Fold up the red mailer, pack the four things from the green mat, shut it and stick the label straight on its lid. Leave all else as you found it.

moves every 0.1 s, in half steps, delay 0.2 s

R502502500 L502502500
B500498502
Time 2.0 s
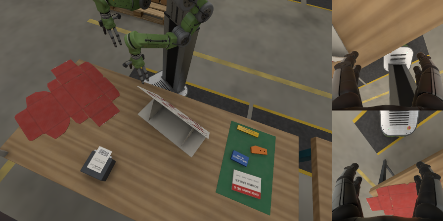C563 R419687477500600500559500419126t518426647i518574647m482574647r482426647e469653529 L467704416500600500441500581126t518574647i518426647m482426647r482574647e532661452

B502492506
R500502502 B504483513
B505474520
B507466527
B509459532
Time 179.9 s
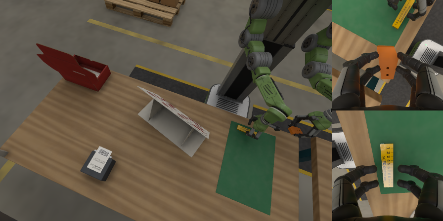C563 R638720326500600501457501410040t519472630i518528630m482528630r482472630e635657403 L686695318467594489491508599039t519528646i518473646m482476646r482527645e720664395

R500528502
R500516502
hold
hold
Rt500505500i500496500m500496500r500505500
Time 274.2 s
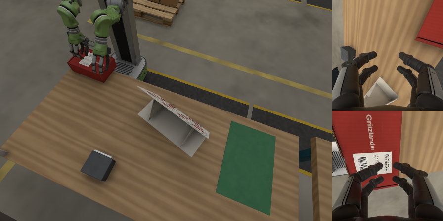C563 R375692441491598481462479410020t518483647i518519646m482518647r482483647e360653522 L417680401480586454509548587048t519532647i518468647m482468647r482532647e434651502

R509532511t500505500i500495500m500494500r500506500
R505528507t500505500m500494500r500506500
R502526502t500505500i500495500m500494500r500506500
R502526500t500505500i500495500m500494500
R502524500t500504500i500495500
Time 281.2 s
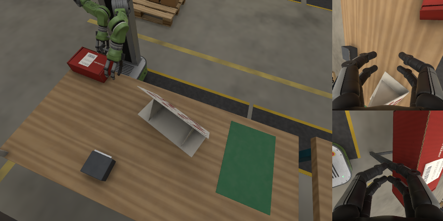C563 R394719474480587455466450420000t518494647i518508647m482506648r482492648e357671559 L435680393474586457521549585048t519532647i518468647m482468647r482532647e442648492

R493508477t500504498i500494498m500493497r500507497
R489504472t500504499
R490502471
R490502467t500504499i500495498m500494498r500506498
R490502465m500494497
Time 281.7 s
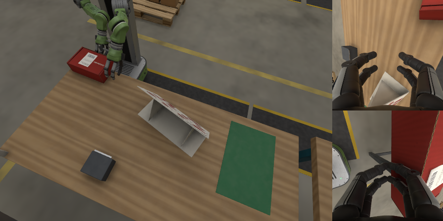C563 R392722469480587455466450420000t518495647i518507647m482505647r482493647e358672556 L435680393474586457521549585048t519532647i518468647m482468647r482532647e442648492

R488502466t500503498m500495497
R488502466
R488502466i500496498r500506497
R488502468
R488500466
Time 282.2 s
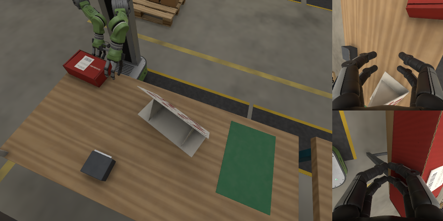C563 R388722460480587455466450420000t518494647i518507647m482505647r482493647e359671551 L435680393474586457521549585048t519532647i518468647m482468647r482532647e442648492

R490500467r500505498
R490502467m500496498
R490502467
R490502469t500503498
R492500481r500504498
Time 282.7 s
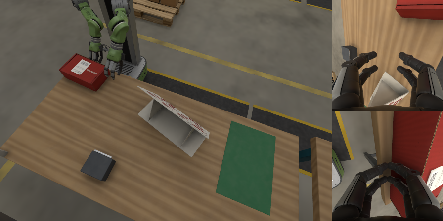C563 R384722451480587455466450420000t518494646i518507646m482505646r482493647e360670546 L435680393474586457521549585048t519532647i518468647m482468647r482532647e442648492

hold
R502502500t500502499
hold
R504500500i500497498
R505486507
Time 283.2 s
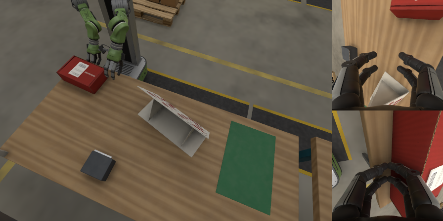C563 R382722447480587454466450420000t518494646i518507646m482505646r482493646e360669543 L435680393474586457521549585048t519532647i518468647m482468647r482532647e442648492

R506466513502500500500m500496498
R503436508506500497500
R498412500515502494500
R489406489519502492500
R483418478521500493500m500496498
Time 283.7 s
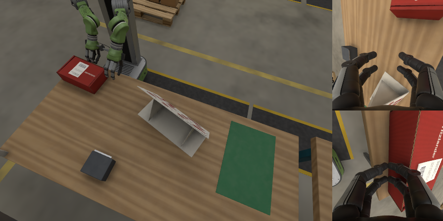C563 R383712449482588457466453419000t518494646i518507646m482506646r482493646e360667543 L435680393474586457521549585048t519532647i518468647m482468647r482532647e442648492

R477446459519500492500
R471472444517500494500m500497498
R466492433517500494500
R466498433517500494500
R471502444513500494500r500503498
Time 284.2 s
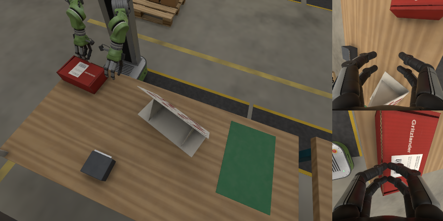C563 R376698440488595472463470412000t518494646i518507646m482506646r482493646e360654530 L435680393474586457521549585048t519532647i518468647m482468647r482532647e442648492

R479508459509500495500
R491516479i500496499
R497522492
R502526500
R504528500
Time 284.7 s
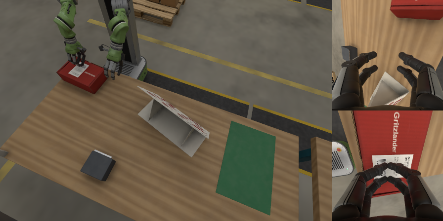C563 R370700429492598482462480410000t518494646i518507646m482506646r482493646e358645515 L435680393474586457521549585048t519532647i518468647m482468647r482532647e442648493

R504530500500500500500
R504528500
R505522507t500504498i500493497m500493497r500506497
R506522513t500508496i500486493m500486493r500514494
R508520515t500511495i500480490m500480490r500517492
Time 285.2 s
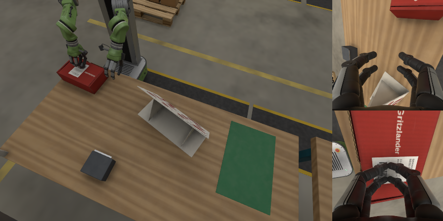C563 R370704429492598481462479410000t518496645i518508646m482506646r482494645e358647515 L435679393474586457521549585048t519532647i518468647m482468647r482532647e442648492

R510520519t500510496m500478490
R509520521i500480490m500479490r500517492
R509520521t500510495
R506520517i500479490
Rr500517492
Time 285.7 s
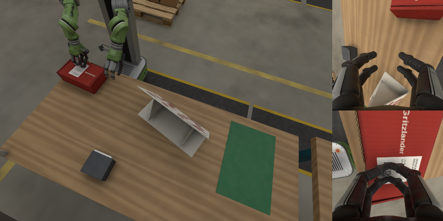C563 R372705432492598480462478410000t518498644i518508646m482506646r482496645e359649518 L435680393474586457521549585048t519532647i518468647m482468647r482532647e442648492

hold
R503516504m500478489r500518491
R503496504
R503472504m500478490
R503442504t500502498i500489494m500488494r500508495
R507422511t500487501i500507499m500507499r500491500
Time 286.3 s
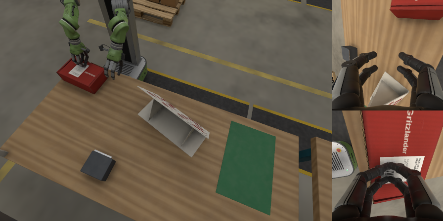C563 R372704434491598481462479410000t518497645i518508646m482506646r482496645e359649519 L435680393474586457521549585048t519532647i518468647m482468647r482532647e442648492

R510410519t500480501i500519500m500520500r500478501
R511406522t500481501i500521501m500522500r500478501e497464510
R510436515t500486501m500517501
hold
hold
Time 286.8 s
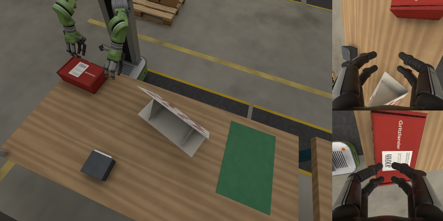C563 R373684437492598481462479410025t518479646i518521646m482520646r482480646e359641521 L435679393474586457521549585048t519532647i518468647m482468647r482532647e442648493

hold
hold
hold
hold
hold
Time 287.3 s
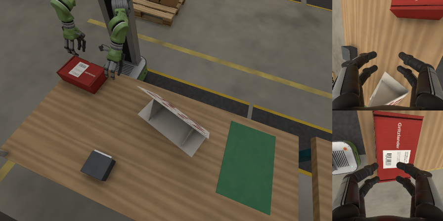C563 R374681438492598481462479410039t518473647i518528646m482528646r482472646e360640520 L435680393474587457521548585048t519532647i518468647m482468647r482532647e442648492

hold
hold
R504500500
hold
hold
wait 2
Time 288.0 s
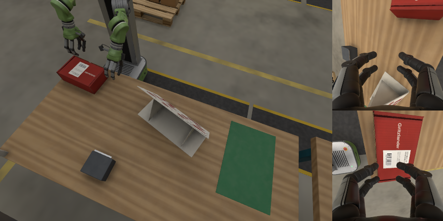C563 R374681438492598481462479410039t518473647i518528646m482528646r482472646e360639520 L435680393474586457521548585048t519532647i518468647m482468647r482532647e442648492

hold
hold
hold
hold
hold
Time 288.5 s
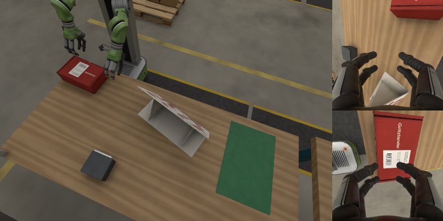C563 R374681438492598481462479410039t518473647i518528646m482528646r482472646e360639520 L435680393474586457521549585048t519532647i518468647m482468647r482532647e442648492

hold
hold
hold
hold
hold
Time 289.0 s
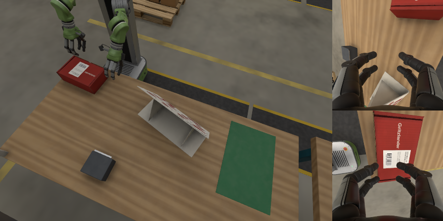C563 R374681438492598481462479410039t518473647i518528646m482528646r482472646e360639520 L435680393474586457521549585048t519532647i518468647m482468647r482532647e442648492

done
